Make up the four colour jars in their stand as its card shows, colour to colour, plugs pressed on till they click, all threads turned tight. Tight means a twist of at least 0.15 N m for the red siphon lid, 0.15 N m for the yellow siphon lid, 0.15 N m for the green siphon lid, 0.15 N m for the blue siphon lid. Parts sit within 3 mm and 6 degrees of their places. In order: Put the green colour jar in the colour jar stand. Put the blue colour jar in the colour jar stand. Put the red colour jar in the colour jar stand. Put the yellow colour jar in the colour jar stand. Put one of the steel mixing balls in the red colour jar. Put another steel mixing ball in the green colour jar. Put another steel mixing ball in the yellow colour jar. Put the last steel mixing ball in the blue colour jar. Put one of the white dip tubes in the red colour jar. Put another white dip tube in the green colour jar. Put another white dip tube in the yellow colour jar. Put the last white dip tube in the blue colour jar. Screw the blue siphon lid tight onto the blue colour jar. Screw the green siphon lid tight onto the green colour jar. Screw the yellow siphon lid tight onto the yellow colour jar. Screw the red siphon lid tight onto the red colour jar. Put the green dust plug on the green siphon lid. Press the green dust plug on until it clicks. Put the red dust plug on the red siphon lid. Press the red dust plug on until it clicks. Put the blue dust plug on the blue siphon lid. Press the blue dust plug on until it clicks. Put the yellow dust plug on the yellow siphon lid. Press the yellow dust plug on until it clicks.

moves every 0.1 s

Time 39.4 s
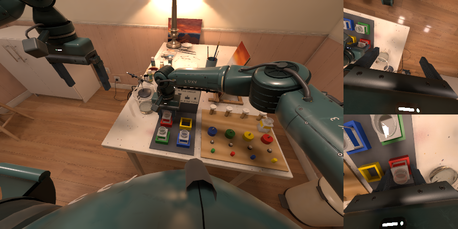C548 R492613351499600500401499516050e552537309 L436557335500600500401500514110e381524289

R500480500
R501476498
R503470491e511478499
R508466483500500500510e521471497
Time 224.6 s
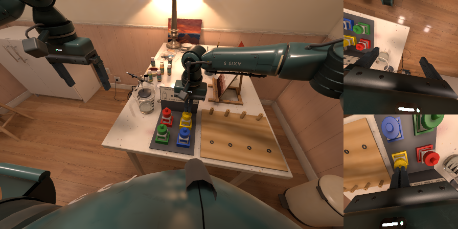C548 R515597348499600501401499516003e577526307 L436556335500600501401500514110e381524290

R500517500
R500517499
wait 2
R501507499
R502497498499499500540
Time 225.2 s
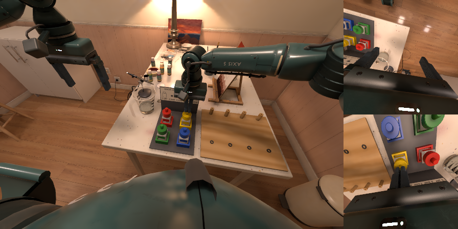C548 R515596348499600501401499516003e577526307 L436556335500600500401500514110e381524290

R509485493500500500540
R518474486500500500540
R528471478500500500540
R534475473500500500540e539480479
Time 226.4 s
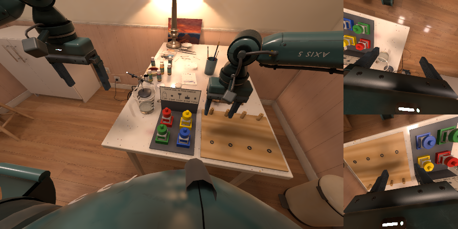C548 R538582330499600500401499516070e603516292 L436556335501600500401500514110e381524289

hold
hold
hold
hold
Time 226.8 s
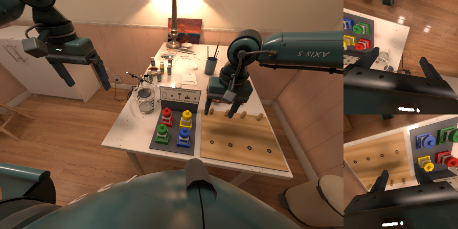C548 R538582330499600500401499516070e603516292 L436556335500600500401500514110e381524289

hold
hold
hold
hold
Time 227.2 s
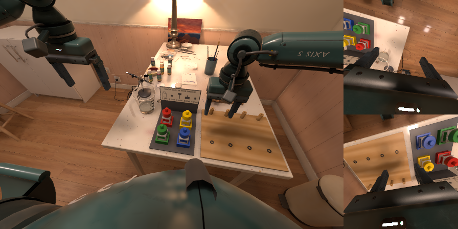C548 R538582330499600500401499516070e603516292 L436556335500600500401500514110e381524289

done
